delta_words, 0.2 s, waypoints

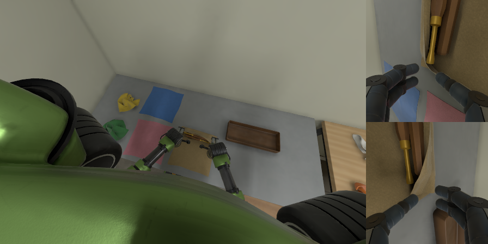R 204 886 248, 21 72 66, 22 -69 69, 25, tips 0 -22 145, 12 21 146, -12 20 147. L -14 886 320, 21 72 66, -22 70 -68, 25, tips 0 22 145, 12 -21 147, -12 -21 147. Base. Head 18 66. Camera 1741, 0 91 41, 100 0 0

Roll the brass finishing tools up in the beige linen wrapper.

R near 1 tipaway 0 open 2t500498500i500502500m500503500 L left 1 near 2 tipaway 0 open 2t500502500i500498500m500498500 B500500500
